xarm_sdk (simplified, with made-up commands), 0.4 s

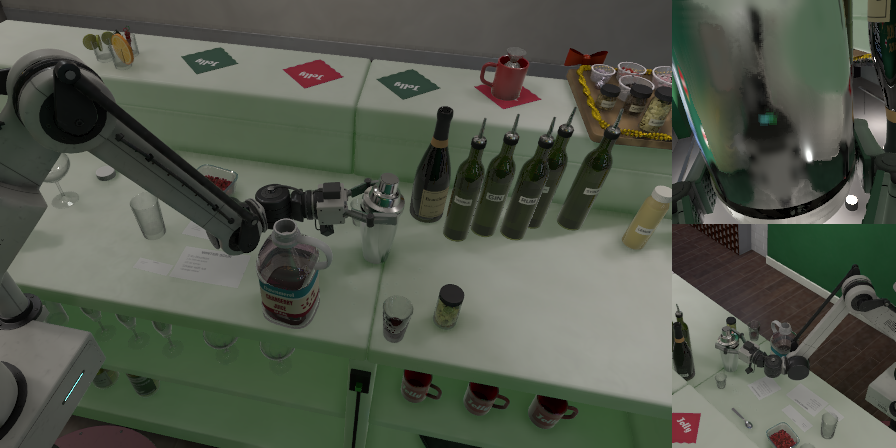R 679 541 172, 98 20 9, -20 98 0, 95. Base. Camera 714 -237 853, -14 70 -70, 98 21 1
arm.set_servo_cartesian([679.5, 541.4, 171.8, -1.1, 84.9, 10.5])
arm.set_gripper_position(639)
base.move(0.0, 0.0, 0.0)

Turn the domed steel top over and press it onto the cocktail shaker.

arm.set_servo_cartesian([674.3, 540.6, 169.1, 0.6, 84.2, 12.2])
arm.set_gripper_position(479)
base.move(0.2, 0.0, 0.0)
